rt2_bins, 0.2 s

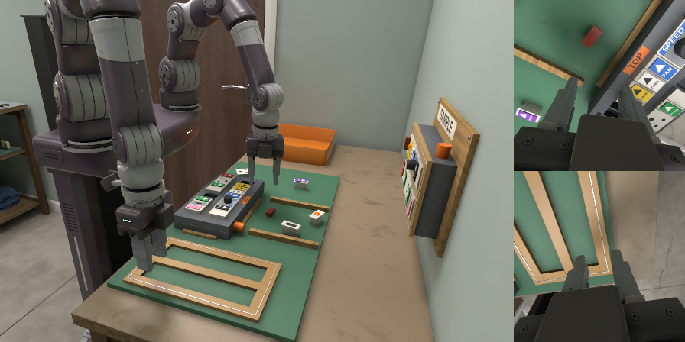R 294 -332 84, 0 1 -100, 0 -100 -1, 33. L 392 43 100, -1 1 -100, -94 -34 1, 55. Base. Camera 630 -747 481, -28 87 -40, 95 32 3

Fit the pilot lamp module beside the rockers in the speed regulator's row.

0 128 128 128 128 128 128 166 165 121 128 127 127 180 106 128 128 128
